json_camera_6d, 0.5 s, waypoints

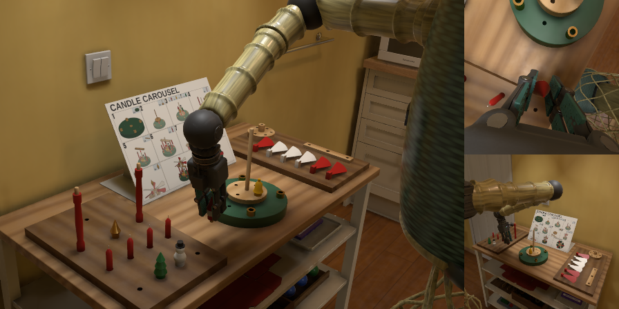R -48 128 1271, 6 79 60, 87 25 -42, 25. Base. Camera 752, 6 -91 -41
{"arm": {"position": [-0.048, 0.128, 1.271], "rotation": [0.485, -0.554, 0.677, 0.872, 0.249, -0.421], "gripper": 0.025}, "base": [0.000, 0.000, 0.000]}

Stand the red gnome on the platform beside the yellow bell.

{"arm": {"position": [-0.001, 0.068, 1.375], "rotation": [0.586, -0.527, 0.615, 0.804, 0.286, -0.522], "gripper": 0.000}, "base": [0.000, 0.000, 0.001]}
